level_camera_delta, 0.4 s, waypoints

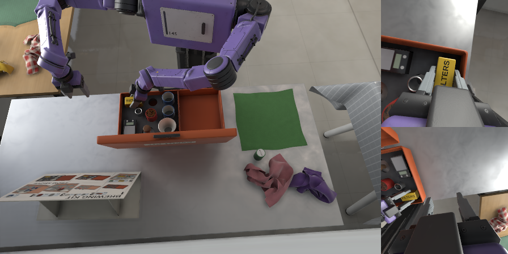R -465 899 544, 0 100 0, -100 0 -7, 59. L -279 1061 599, -50 87 -5, -6 2 100, 44. Base. Camera 1111, -1 92 40, 100 1 0

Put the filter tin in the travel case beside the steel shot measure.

R500500500500499499500 L501498500500500499515 B500500501
